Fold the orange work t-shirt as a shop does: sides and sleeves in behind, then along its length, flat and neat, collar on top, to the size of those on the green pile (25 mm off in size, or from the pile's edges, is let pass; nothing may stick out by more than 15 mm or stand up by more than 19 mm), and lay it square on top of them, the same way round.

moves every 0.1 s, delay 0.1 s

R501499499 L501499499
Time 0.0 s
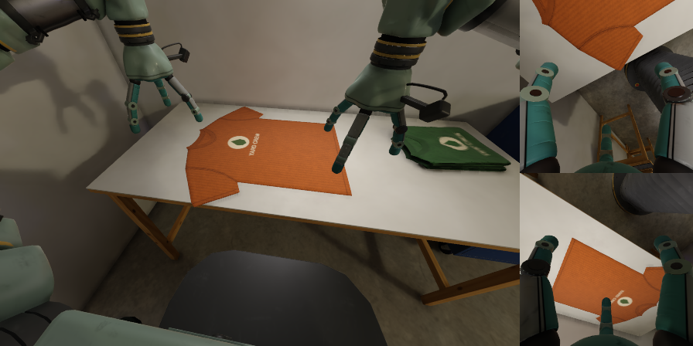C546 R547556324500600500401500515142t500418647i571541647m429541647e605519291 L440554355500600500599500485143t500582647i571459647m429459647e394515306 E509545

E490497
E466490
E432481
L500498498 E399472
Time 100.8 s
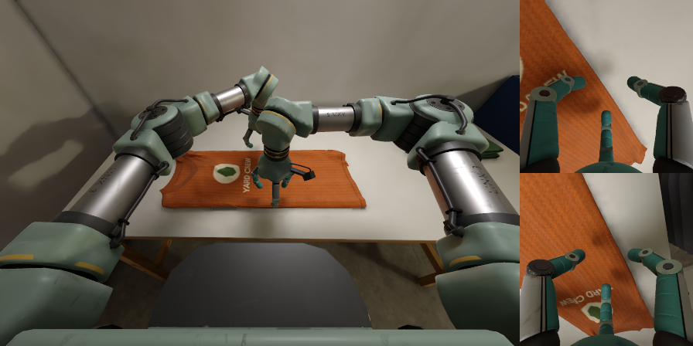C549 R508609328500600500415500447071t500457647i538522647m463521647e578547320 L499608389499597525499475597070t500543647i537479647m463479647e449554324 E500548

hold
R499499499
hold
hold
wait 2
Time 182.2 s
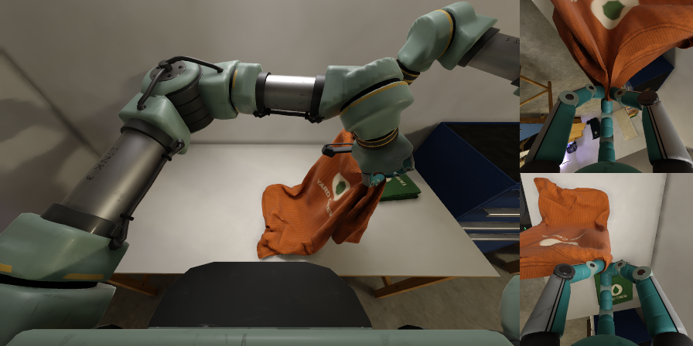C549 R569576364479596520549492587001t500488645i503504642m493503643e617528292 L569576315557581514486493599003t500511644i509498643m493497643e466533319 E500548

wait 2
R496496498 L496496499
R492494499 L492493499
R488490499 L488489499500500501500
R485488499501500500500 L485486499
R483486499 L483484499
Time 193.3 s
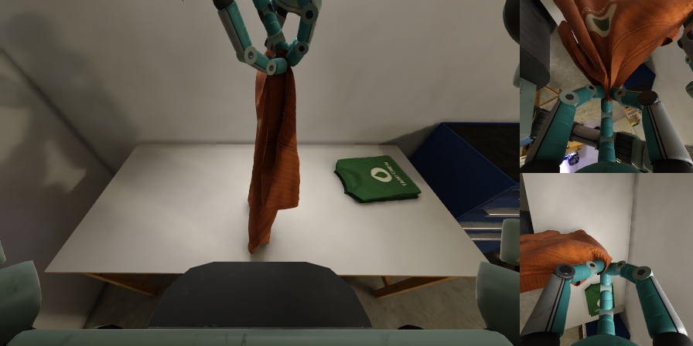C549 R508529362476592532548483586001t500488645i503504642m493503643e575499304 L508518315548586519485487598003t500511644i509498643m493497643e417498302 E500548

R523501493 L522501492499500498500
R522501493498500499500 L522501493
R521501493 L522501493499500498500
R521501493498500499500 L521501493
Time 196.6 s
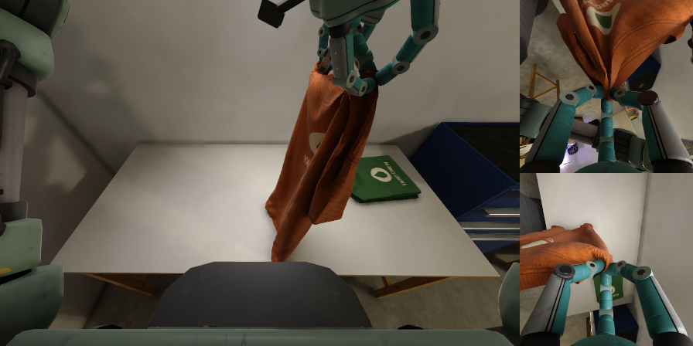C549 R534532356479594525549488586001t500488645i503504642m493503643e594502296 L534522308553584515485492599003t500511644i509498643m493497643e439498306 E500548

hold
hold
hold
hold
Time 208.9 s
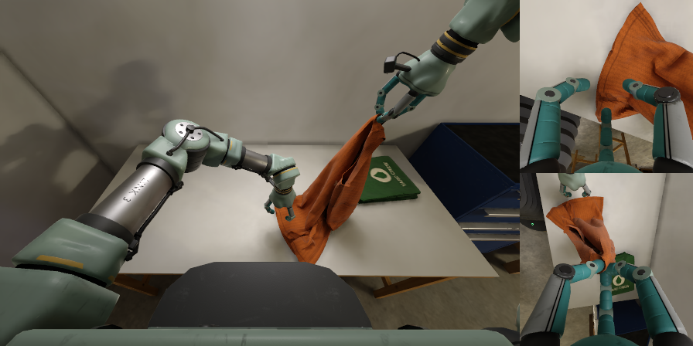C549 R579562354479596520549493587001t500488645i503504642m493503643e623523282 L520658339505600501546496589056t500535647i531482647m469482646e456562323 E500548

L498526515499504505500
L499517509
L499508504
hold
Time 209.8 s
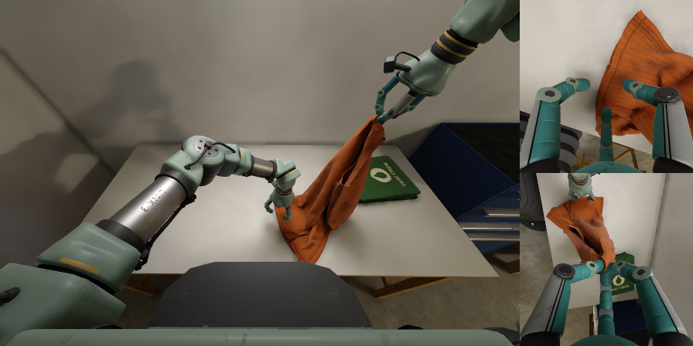C549 R579562354479596520549493587001t500488645i503504642m493503643e623523282 L520666344500600500550500587056t500535647i531482647m469482646e464570320 E500548

L500508504500496500500
L500511505500495500500
L500513504500495500500
L500515504500494500500
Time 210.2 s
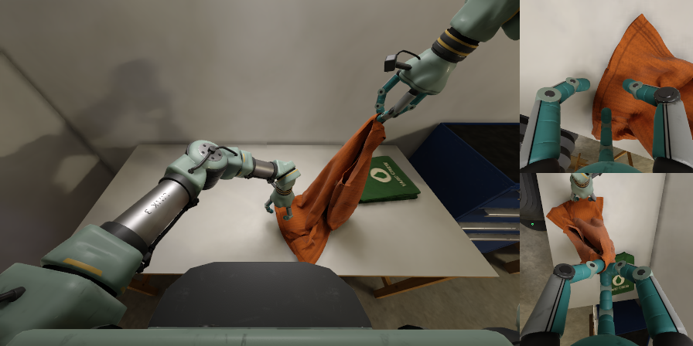C549 R579561354479596520549493587001t500488645i503504642m493503643e623523282 L520669346500600499546500589056t500535647i531482647m469482646e465573319 E500548

L500515503501494500500
L499516502501494500500
L499516501501495500500
L499516500500496500500
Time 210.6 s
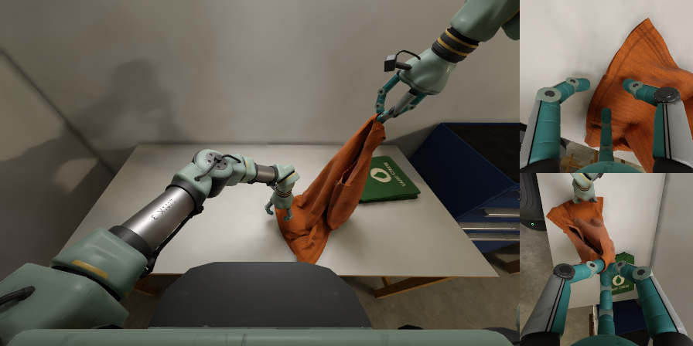C549 R579561354479596520549493587001t500488645i503504642m493503643e623523282 L520675347500600500540500592056t500535647i531482647m469482646e468578317 E500548

L499515499
L499514498
L499513498
L499511498
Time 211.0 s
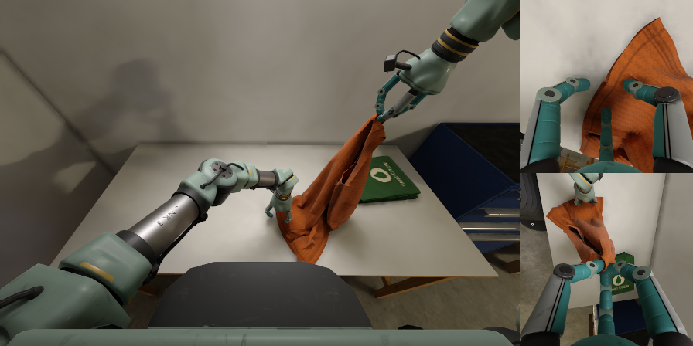C549 R579561354479596520549493587001t500488645i503504642m493503643e623523282 L521681348500600499537501593056t500535647i531482647m469482646e470583315 E500548

L498507498
hold
L498501498
hold
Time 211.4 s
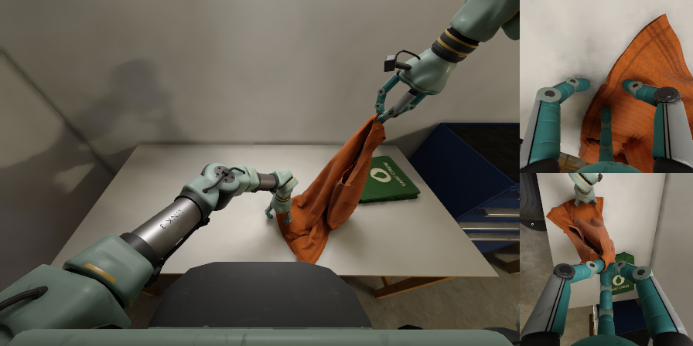C549 R579561354479596520549493587001t500488645i503504642m493503643e623523282 L521683348500600500537500593056t500535646i531482647m469482646e471586314 E500548

hold
Lm500501501
Lt500501501
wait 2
Lt500502500
hold
Lt500498499i497502499m502502499
Lt500494499i492504498m507505498
Lt500490498i488506497m511507497
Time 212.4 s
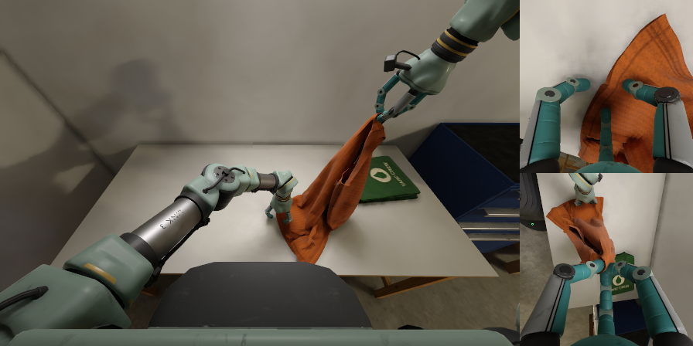C549 R579561355479596520549493587001t500488645i503504642m493503643e623523283 L521683348500600500537500593055t500535646i531483647m470482646e472586314 E500548

Lt500490498i489506497m511507497
Li494504498m506504499
Lt500497500i499501500m502501500
Lt500500501m499500501
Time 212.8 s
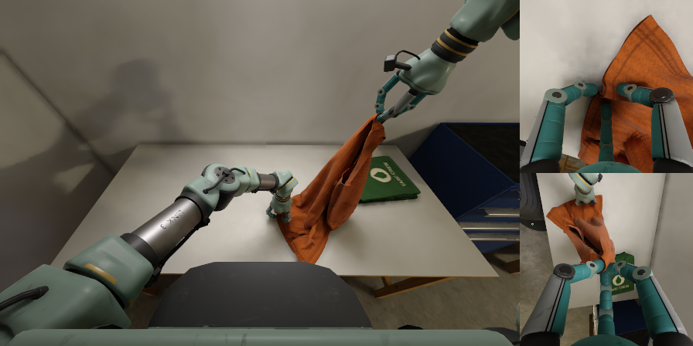C549 R579561354479596520549493587001t500488645i503504642m493503643e623523282 L521683348500600500537500593031t500525644i519489644m480489643e471586313 E500548

Lt500502502i503498502m497498502
Lt500505502i506497502m494497502
Lt500507502i507496502m493496502
Lt500508502m493496502
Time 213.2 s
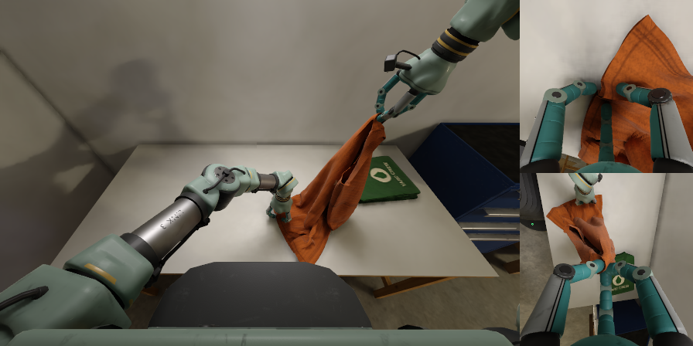C549 R579561354479596520549493587001t500488645i503504642m493503643e623523282 L521683348500600500537500593036t500525645i523487645m478488645e472586313 E500548

L499500498t500508502i504498501m493496502
Lt500506502i501500501m495497502
hold
Lt500502501i499500500m498499501
Lt500496499i493503498m505503499
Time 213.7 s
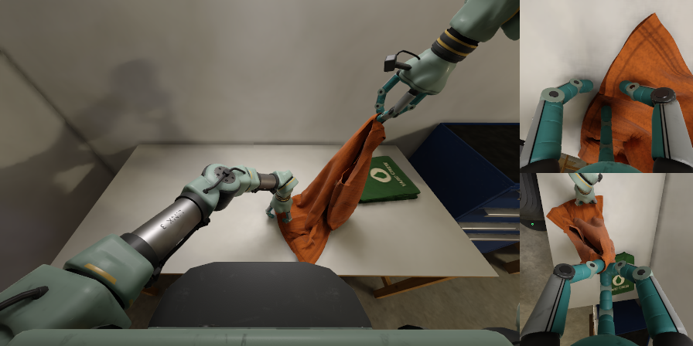C549 R579561355479596520549493587001t500488645i503504642m493503643e623523283 L521683348500600500537500593045t500530646i527485647m474485646e472586314 E500548

L500501498t500491497i488507495m511506496
Lt500488496i485509494m514509495
Li490506496m510506496
Lt500497500i497502500m504502500
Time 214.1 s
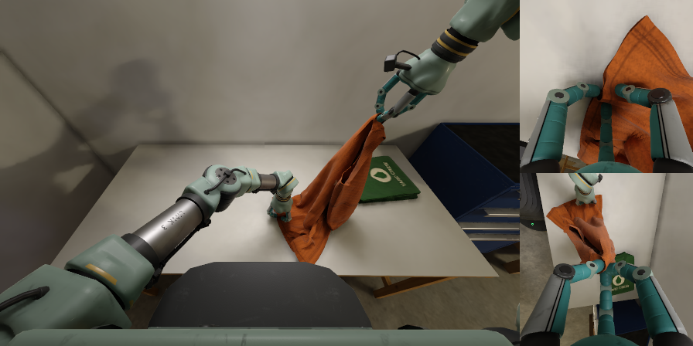C549 R579561354479596520549493587001t500488645i503504642m493503643e623523282 L521683348500600500537500593021t500521643i515492642m484491642e472586313 E500548

Lt500501502i502499502m499499502
Li503498502m497498502
L499498497t500504503i505497503m495497503
Lt500505503i506496503m494496503
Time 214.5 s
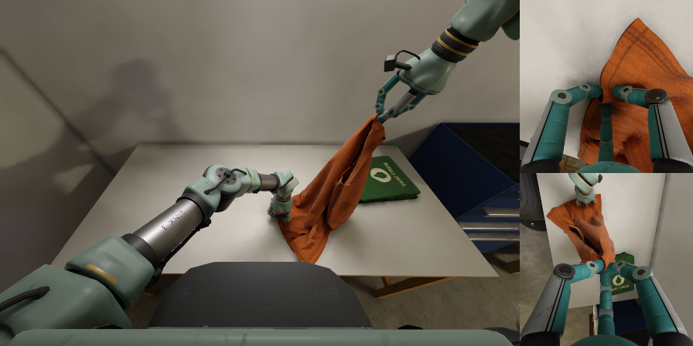C549 R579561354479596520549493587001t500488645i503504642m493503643e623523282 L521683348500600500537500593020t500519644i515492643m485491643e472586313 E500548

L500499498t500506503i506496503m494497503
Lt500506502m494497502
L500500498t500503501i500500501m497499501
Lt500503502i499500500m497499502
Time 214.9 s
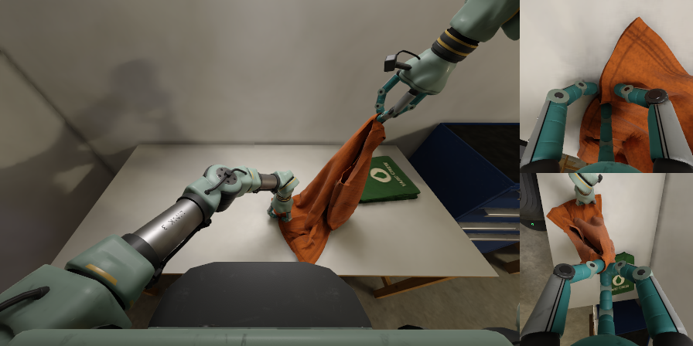C549 R579561355479596520549493587001t500488645i503504642m493503643e623523283 L522683348500600500537500593030t500522645i521488647m481489645e473586313 E500548

L500500498t500502501i499501499m498499501
Lt500498499i494503497m503502499
Lt500493497i489506495m509506496
L500500498t500490496i486508493m513508494
Li489507495m511507495
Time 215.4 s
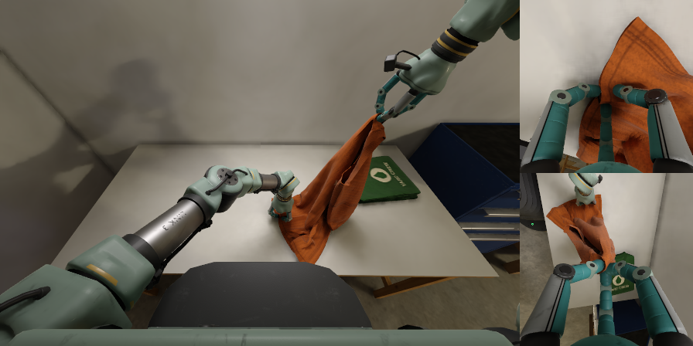C549 R579561355479596520549493587001t500488645i503504642m493503643e623523282 L522683348500600500537500593018t500518644i513492643m486492643e473586312 E500548

Lt500495499i494504498m506504498
Lt500499501i500500501m501500501
Lm500500501
L499498498t500500501i501499502m499499501
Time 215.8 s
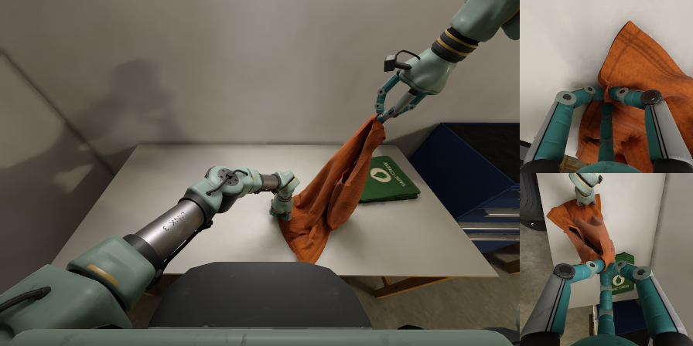C549 R579561354479596520549493587001t500488645i503504642m493503643e623523282 L522683348500600500537500593007t500513643i508495642m491495642e474587312 E500548

Lt500499500i499501501m501501500
L500499498
Lt500499500i499501500m501500500
Lt500496499i496502498m504502498
L500499498i496503498
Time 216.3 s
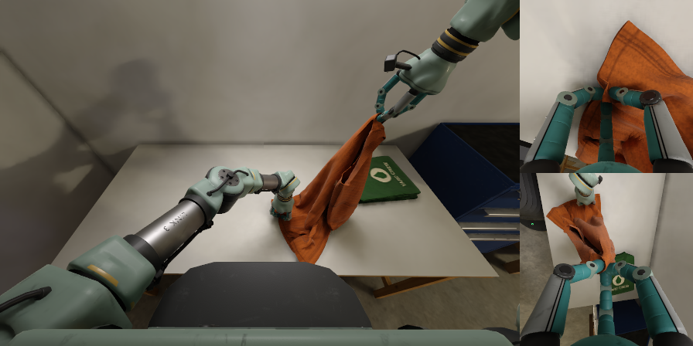C549 R579561354479596520549493587001t500488645i503504642m493503643e623523282 L522683348500600500537500593007t500513644i508495643m491494643e474587312 E500548

Lt500492497i490506495m510506495
Lt500491496i489507494m511507494
L500499497
Lt500489495i487508492m513508492
Li486508491m514508491
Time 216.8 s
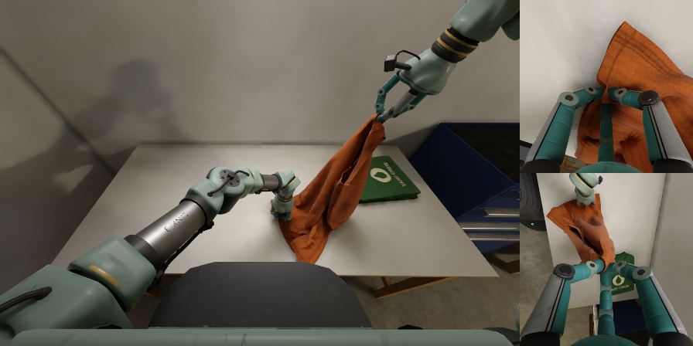C549 R579561354479596520549493587001t500488645i503504642m493503643e623523282 L523683348500600500537500593004t500511644i507496643m492495643e475587312 E500548

L500499498t500486492i483510488m517510488
Lt500483490i480512485m521512485
hold
hold
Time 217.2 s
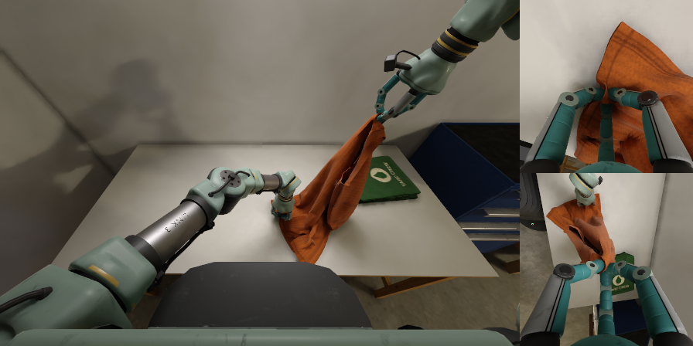C549 R579561354479596520549493587001t500488645i503504642m493503643e623523282 L523683348500600500537500593003t500511644i507496643m492495643e475587312 E500548

hold
L500499497t500483490i479513484m521512484
Lt500482490
hold
Lm522513483
hold
Lt500482489i479513483
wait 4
R498498500501500500500 L494495499501500500500
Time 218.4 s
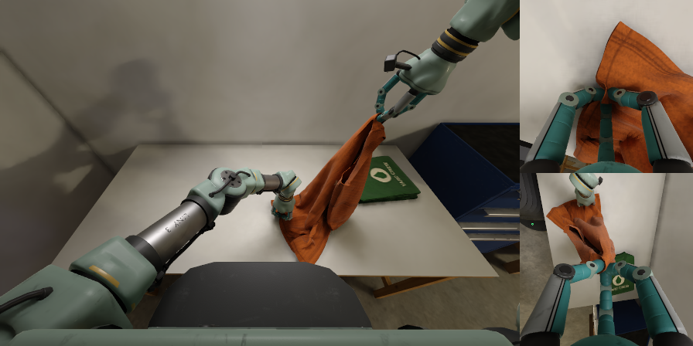C549 R579561354479596520549493587001t500488645i503504642m493503643e623523282 L524683348500600500537500593003t500510644i507495643m492495643e475587311 E500548

R497497502 L489492501
R497496503 L482487504502501500500
R496495505502500499500 L479484506502501500500
R496495505 L476482506503501500500
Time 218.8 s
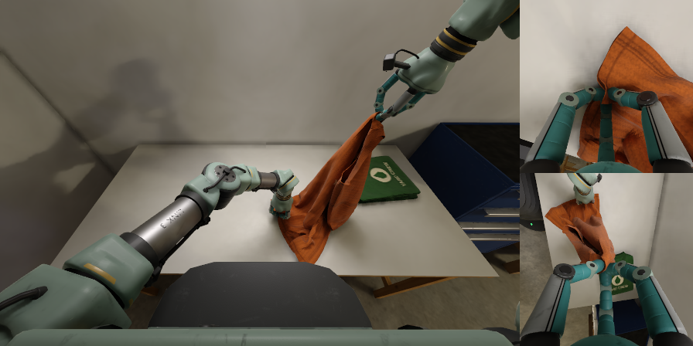C549 R578561355479596520549492587001t500488645i503504642m493503643e622522283 L520681349500600501538499593003t500510644i507495643m492495643e472585314 E500548

R496495506502501499500 L475480507
R496495507502501499500 L473478508503500500500
R496495508503501499500 L472476509503500500500e470483511
R496494508 L469475510504501500500
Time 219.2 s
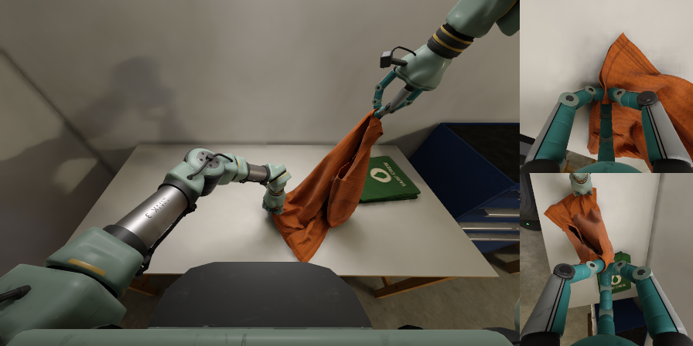C549 R578560358481596522549490586001t500488645i503504642m493503643e621522284 L513675352500600504538496592003t500510644i507495643m492495643e463578318 E500548

R495494509503500499500 L468474510504501500500
R495493509503500498500 L466472511504501500500
R494493510503501498500 L465470511504501501500
R495493511503501498500 L463469512504501501500
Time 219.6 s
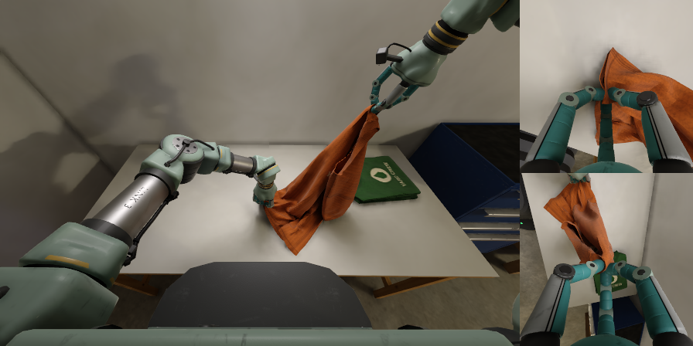C549 R577558362482595525549486586001t500488645i503504642m493503643e619521286 L502667356500600509539492592003t500510644i507495643m492495643e451571322 E500548

R495493511503501499500 L463468512504501501500
R495493512503501499500 L462466513504501500500
R494493512504500498500 L461465513505501500500
R494493512504501498500 L460463514505501500500
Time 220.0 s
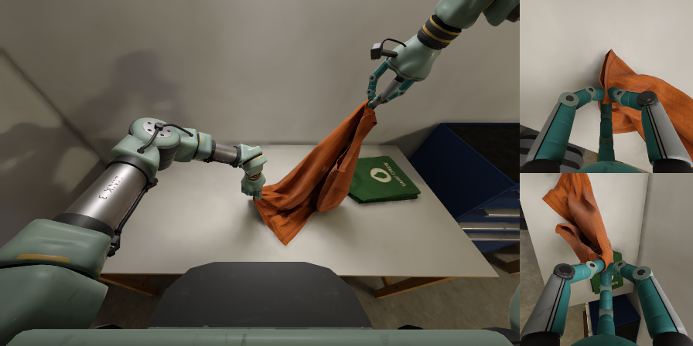C549 R576557366484594529550483585001t500488645i503504642m493503643e617520288 L491657361499599514540488591003t500510644i507495643m492495643e440561324 E500548

R494493512504501498500 L459463515505501501500
R494493513503501498500 L459461515505501501500
R494493513503501498500 L459460515505502501500
R495493514504501498500 L459459515505501500500
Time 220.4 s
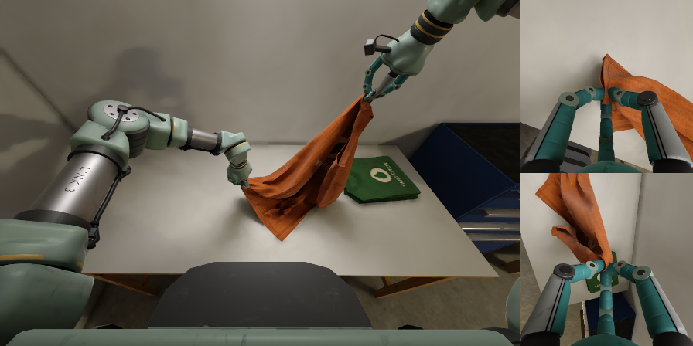C549 R574555371486594532550478584001t500488645i503504642m493503643e614519290 L478645367499598520542483589003t500510644i507495643m492495643e428552323 E500548

R494493513504500498500 L459458515505501500500
R494492513504500498500 L458457515506501500500
R494492513504500498500 L459455515506501501500
R494492514504501498500 L459454516506502501500
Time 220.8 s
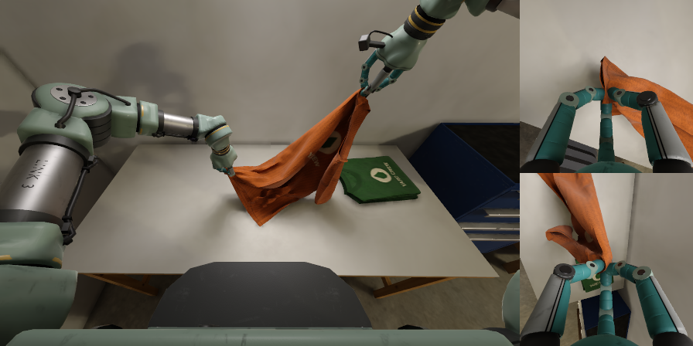C549 R573553376488593536550474583001t500488645i503504642m493503643e611517293 L464631372499597526543477587003t500510644i507495643m492495643e416542319 E500548

R494492514504501498500 L460454516505502501500
R494493514504501498500 L460453516505501500500
R494493514504501498500 L461452516506501500500e478477484
R495493513504501498500 L462451516506501500500
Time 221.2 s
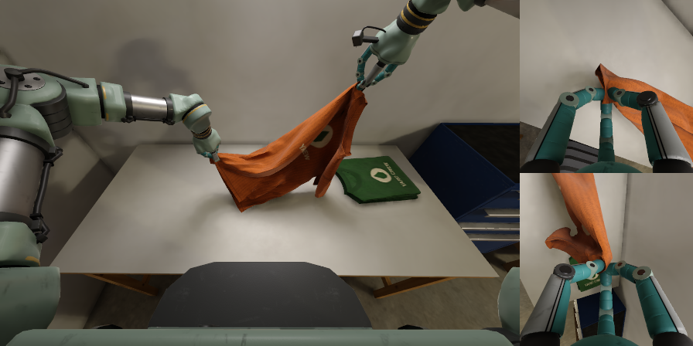C549 R571551381491591540550470581001t500488645i503504642m493503643e608516296 L452616378499595531545472585003t500510644i507495643m492495643e406534314 E500548

R495492513504501498500 L463451515506501501500
R495492513504501498500 L465450515505501501500
R495493513 L466450514505501501500
R495493513503501498500 L468449515505501500500
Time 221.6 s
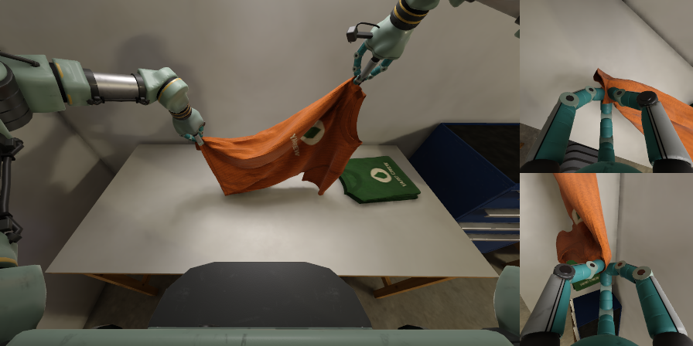C549 R570549386493590544550465579001t500488645i503504642m493503643e604515298 L440600384499593538546467583003t500510644i507495643m492495643e399526308 E500548

R496493512503501498500 L470450514505501500500
R495493512504501498500 L472450514505501500500
R496493511 L473451513505501501500
R496494511504500499500 L475451513505501501500
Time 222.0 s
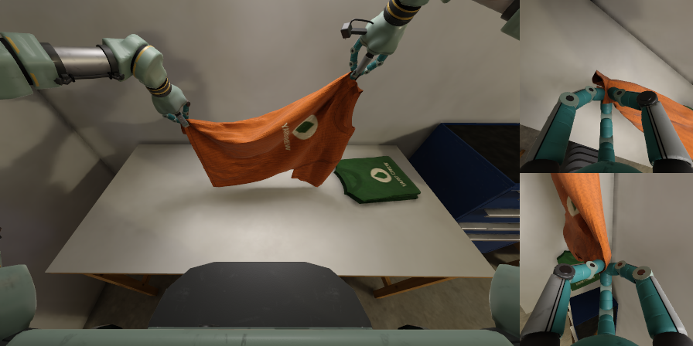C549 R569547391496588547551462577001t500488645i503504642m493503643e600515301 L430584389499590543547463580003t500510644i507495643m492495643e395521303 E500548

R496494510503500499500 L477452512505501501500
R497494510503501498500 L479453512505501501500
R496494509503501498500 L482455511505501500500
R497495509 L483457510504501500500
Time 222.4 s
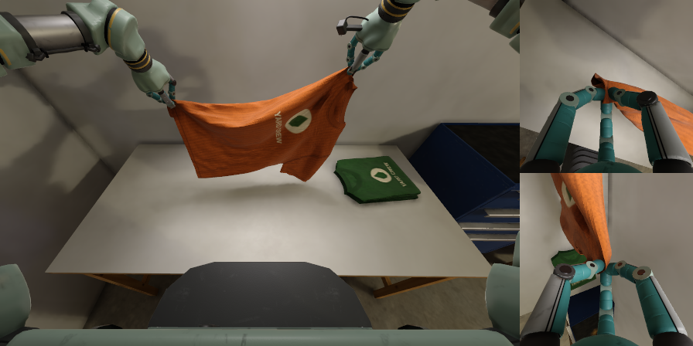C549 R567546395497587550550458576001t500488645i503504642m493503643e597514303 L422569394499588547548459577003t500510644i507495643m492495643e395516301 E500548

R497495508503500499500 L485459509504501500500
R497495508503500499500 L487460508504501501500
R498495507 L488463508504501501500
R498496506502501499500 L490466507
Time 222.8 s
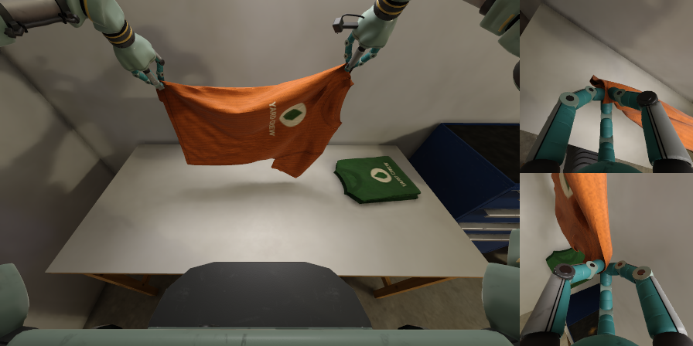C549 R566545399498585552550455574001t500488645i503504642m493503644e594514304 L417556398500586551549456575003t500510644i507495643m492495643e396513300 E500548

R498496505502501499500 L491469506503500500500
R498496504 L493472505503500500500
R499496503 L494476504
L496484502
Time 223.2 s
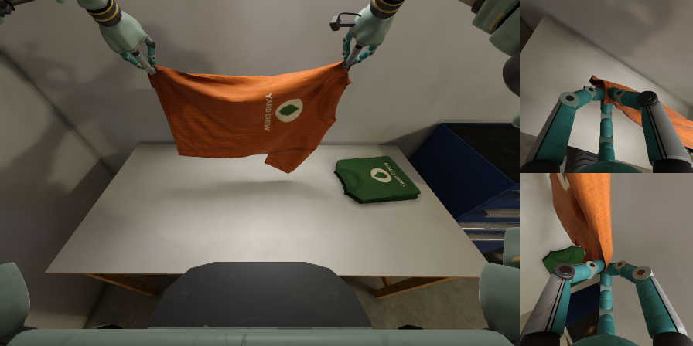C549 R566544401500584554550454573001t500488645i503504642m493503644e591514306 L414546401500584554550453573003t500510644i507495643m492495643e399510300 E500548

R500498500501500500500 L498491500
hold
hold
hold
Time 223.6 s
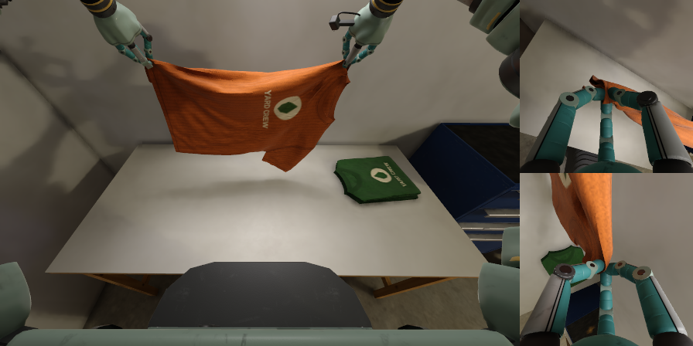C549 R566543402500584554550453573001t500488645i503504642m493503644e591514306 L413543402500584554550453573003t500510644i507495643m492495643e401509301 E500548

hold
hold
R501499497 L501500497
R502500497 L502501497
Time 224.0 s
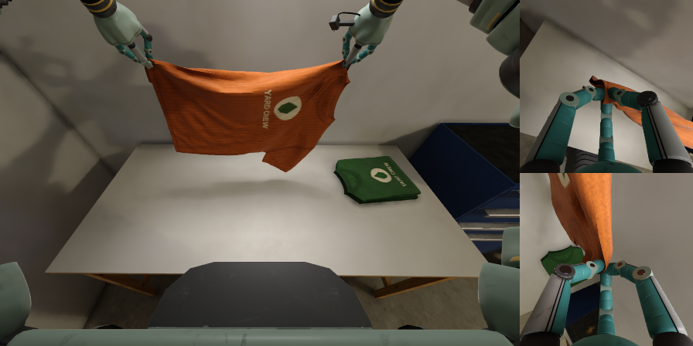C549 R566543402500584554550453573001t500488645i503504642m493503644e591514306 L413543402500584554550453573003t500510644i507495643m492495643e401509301 E500548

R502501497
hold
hold
hold
